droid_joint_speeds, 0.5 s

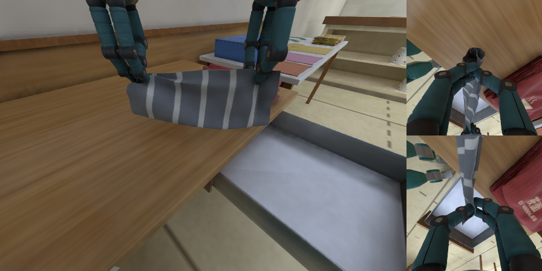R joints 85 46 -66 101 -91 94 -110, 440 -96 971, -1 -1 -100, 100 3 -1, 0, tips 0 -8 144, 12 4 146, -12 4 146. L joints 96 51 -82 101 -82 82 69, 442 112 972, -1 0 -100, 100 -1 -1, 0, tips 0 7 144, 12 -2 144, -12 -5 146. Torso joints 487. Base. Head 0 42. Camera 192 0 1051, 74 0 -67, 0 -100 0

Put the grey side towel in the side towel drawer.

[0.00, 0.00, 0.00, 0.00, 0.00, 0.00, 0.00, 1.00, 0.000, 0.000, 0.000, 0.000, 0.000, 0.000, 0.000, 0.000, 0.000, 0.00, 0.00, 0.00, 0.00, 0.00, 0.00, 0.00, 1.00, 0.000, 0.000, 0.000, 0.000, 0.000, 0.000, 0.000, 0.000, 0.000, 0.000, 0.015, -0.004, -0.625, 0.00, 0.00]
